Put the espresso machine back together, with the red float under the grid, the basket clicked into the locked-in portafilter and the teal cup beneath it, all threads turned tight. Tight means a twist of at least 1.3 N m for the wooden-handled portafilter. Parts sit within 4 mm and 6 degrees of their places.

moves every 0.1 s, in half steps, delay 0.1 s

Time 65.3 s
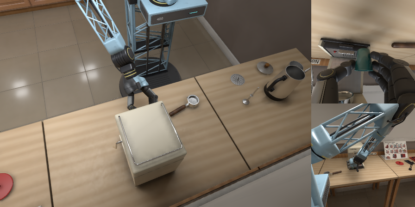C559 R497711363539564434587499550043t500468675i530528677m500534679r470528678e422575460

R463488443500524502500
R481496460500516500500
R494500481
hold
hold
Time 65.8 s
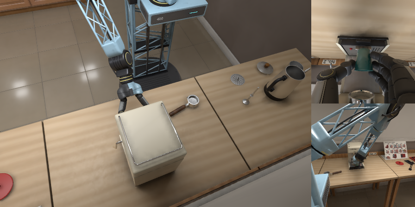C559 R489708353528564429593499536043t500467675i530528677m500534679r470528678e430569454

R504500500500500502500
hold
hold
R506502478
R514504455502500500500
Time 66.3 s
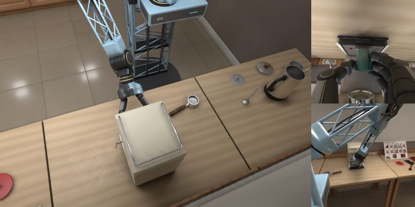C559 R489709352528565429593500536043t500468675i530528677m500534679r470528678e431569453

R521508442
R521508442502500500500e519518461
R518510449e513522467
R514514457e517520467
R513516467e517518469
